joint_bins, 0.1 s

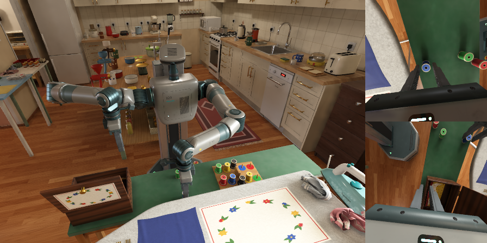R joints 143 63 -121 119 -63 94 -40, 455 -367 1036, 0 1 -100, 100 1 0, 20. L joints 91 -2 -89 68 91 -92 -28, 646 -115 848, 0 0 -100, -99 13 0, 43. Torso joints 575. Base. Camera 1237 -273 1633, -81 22 -54, 28 96 -3

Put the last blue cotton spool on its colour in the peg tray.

128 128 128 128 128 128 128 39 127 128 128 127 127 129 127 86 128 128 128 128
